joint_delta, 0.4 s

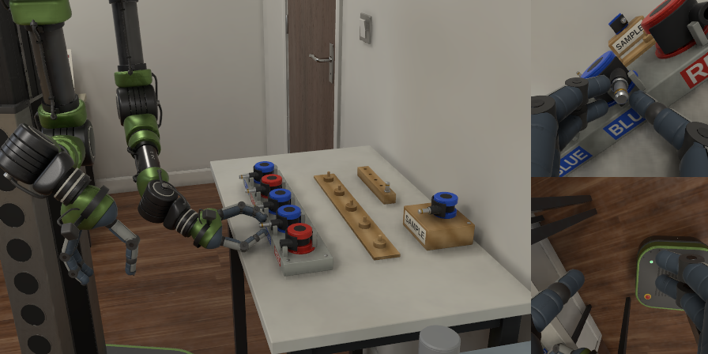R joints 74 -19 131 47 -98 114, 248 -451 973, 14 1 -99, -99 -9 -14, 62, tips 0 -40 146, 12 39 147, -12 39 146. L joints -66 2 71 -67 -47 141, 460 -106 888, 97 26 -3, 17 -69 -70, 17, tips 0 17 145, 12 -16 147, -12 -17 147. Torso joints 712. Base. Camera 649 -1299 1510, -13 91 -39, 99 13 -3

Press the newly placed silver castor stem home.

R500500500500500500501t500500500i500501500m500500500 L467487535516457492499t500500500i500500499m500500500 B500500500
